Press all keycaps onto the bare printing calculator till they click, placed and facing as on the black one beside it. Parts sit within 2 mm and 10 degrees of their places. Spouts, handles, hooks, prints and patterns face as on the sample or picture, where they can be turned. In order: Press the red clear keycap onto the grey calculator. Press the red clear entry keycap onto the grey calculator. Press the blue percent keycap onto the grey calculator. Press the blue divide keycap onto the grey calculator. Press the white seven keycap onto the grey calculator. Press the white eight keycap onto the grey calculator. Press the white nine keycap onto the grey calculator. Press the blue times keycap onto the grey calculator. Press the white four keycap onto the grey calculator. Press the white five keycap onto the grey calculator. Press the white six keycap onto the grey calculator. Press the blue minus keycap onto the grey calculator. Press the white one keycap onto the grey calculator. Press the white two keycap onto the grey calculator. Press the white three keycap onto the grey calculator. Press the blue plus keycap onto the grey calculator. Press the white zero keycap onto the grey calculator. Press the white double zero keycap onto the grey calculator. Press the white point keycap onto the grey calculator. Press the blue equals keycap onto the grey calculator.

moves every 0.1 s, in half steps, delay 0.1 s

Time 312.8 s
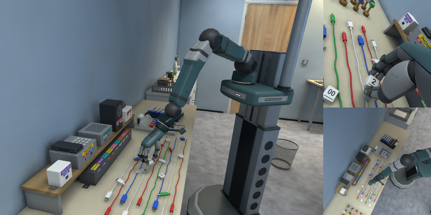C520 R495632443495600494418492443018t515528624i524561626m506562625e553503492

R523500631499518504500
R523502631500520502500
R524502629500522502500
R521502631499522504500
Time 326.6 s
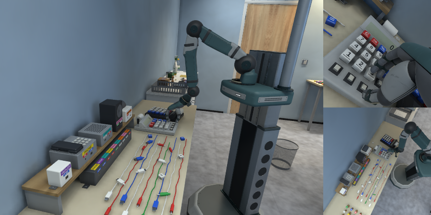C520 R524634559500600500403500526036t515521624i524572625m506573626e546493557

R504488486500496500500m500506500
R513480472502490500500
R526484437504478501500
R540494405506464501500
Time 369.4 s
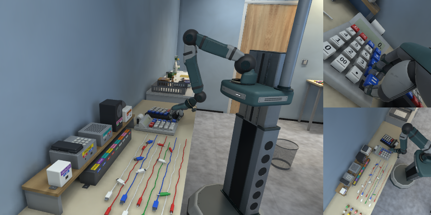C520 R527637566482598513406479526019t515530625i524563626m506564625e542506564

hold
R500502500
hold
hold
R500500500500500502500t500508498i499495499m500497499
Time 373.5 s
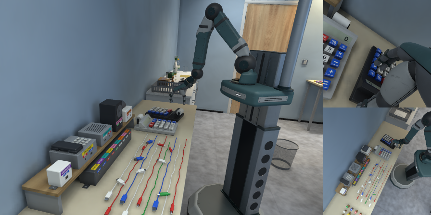C520 R532608583500600500414500550080t515499624i524594626m507594625e572469564

R501500504500500500500
hold
R500500500
hold
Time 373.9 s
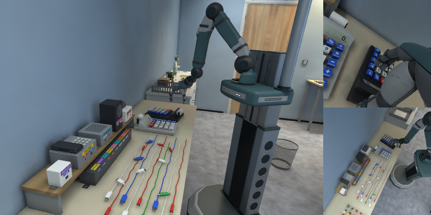C520 R532608584500600500414500551080t515499624i524594626m507594625e572469564

hold
hold
hold
hold
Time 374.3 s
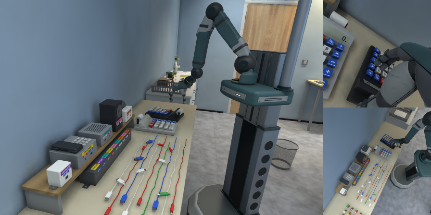C520 R532608583500600500414500550080t515499624i524594626m507594625e572469564

hold
hold
hold
hold
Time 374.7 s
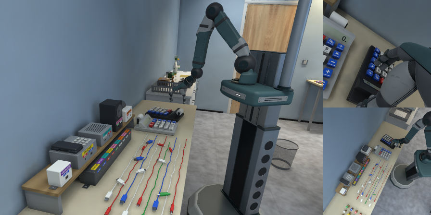C520 R532608583500600500414500550080t515499624i524594626m507594625e572469564

done
